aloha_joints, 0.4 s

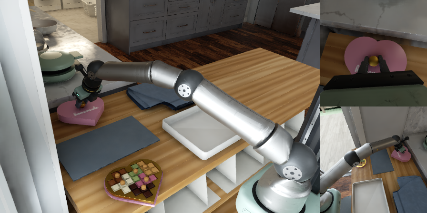R joints 69 62 4 41 -11 46 13, 341 -770 59, 13 -50 -86, -97 -25 0, 29. Torso joints 462. Base. Camera 741 166 695, -57 -62 -54, -76 64 6
[1.204, 1.086, 0.074, 0.715, -0.186, 0.811, 0.223, 0.26, 0.462, 0.000, 0.000, 0.000]

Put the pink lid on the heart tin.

[1.131, 0.792, 0.019, 1.183, -0.202, 0.644, 0.336, 0.00, 0.463, 0.000, 0.000, 0.000]
